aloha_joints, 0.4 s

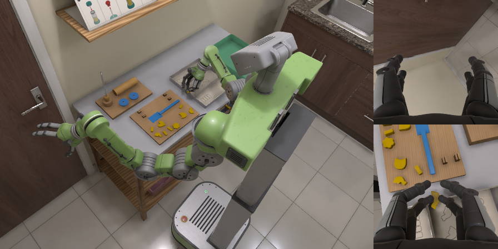R joints 31 -9 80 21 75 -122 34, 515 -299 932, 17 51 -84, 95 -32 0, 18, tips 18 -17 146, 18 17 147, -18 12 147, -18 -12 147. L joints 30 22 31 99 135 128 132, 590 492 1213, 66 38 -65, -58 -29 -76, 126, tips 18 74 147, 18 -74 147, -18 -74 147, -18 74 147. Torso joints 766. Base. Camera -123 694 2190, 31 -50 -81, -79 -61 8
[0.526, 0.384, 0.545, 1.722, 2.350, 2.226, 2.310, 1.00, 0.018, 0.074, 0.147, 0.018, -0.074, 0.147, -0.018, -0.074, 0.147, -0.018, 0.074, 0.147, 0.534, -0.151, 1.404, 0.360, 1.301, -2.128, 0.585, 0.14, 0.018, -0.017, 0.146, 0.018, 0.017, 0.147, -0.018, 0.012, 0.147, -0.018, -0.012, 0.147, 0.766, 0.000, 0.000, 0.000]

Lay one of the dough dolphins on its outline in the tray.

[0.526, 0.384, 0.544, 1.722, 2.350, 2.226, 2.310, 1.00, 0.018, 0.074, 0.147, 0.018, -0.074, 0.147, -0.018, -0.074, 0.147, -0.018, 0.074, 0.147, 0.586, -0.280, 1.458, 0.445, 1.241, -1.960, 0.681, 0.14, 0.018, -0.017, 0.146, 0.018, 0.016, 0.147, -0.018, 0.007, 0.145, -0.018, -0.007, 0.145, 0.766, 0.000, 0.000, 0.000]
